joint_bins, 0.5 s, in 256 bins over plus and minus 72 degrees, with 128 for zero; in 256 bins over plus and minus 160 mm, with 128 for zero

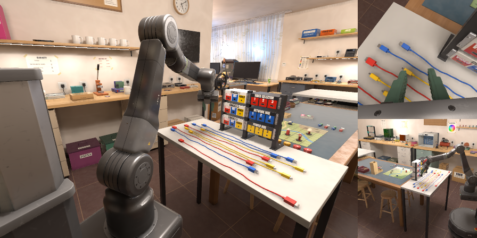R joints -9 34 71 6 44 -12, 705 55 151, 48 15 -86, 31 -95 1, 34. Torso joints 330. Base. Camera -196 -368 399, 78 55 -30, 58 -82 0

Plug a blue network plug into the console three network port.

130 155 93 142 153 86 80 128 128 128 128
